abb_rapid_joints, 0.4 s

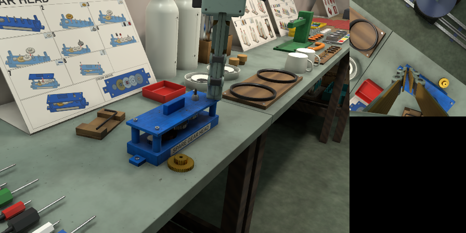R joints -13 56 102 0 22 164, 790 180 91, 0 0 -100, -49 87 0, 7. Torso joints 233. Base. Camera 464 774 331, 53 -73 -42, -80 -60 4
MoveAbsJ [-13.3,55.9,102.0,0.1,22.2,163.7], vmax, fine, tool0;
g_MoveTo 7.3;
Set_torso [232.9];
Set_base [0.0,0.0,0.0];

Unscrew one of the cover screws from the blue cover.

MoveAbsJ [-13.5,55.9,102.0,-0.1,22.2,138.7], vmax, fine, tool0;
g_MoveTo 6.3;
Set_base [0.0,0.1,0.0];
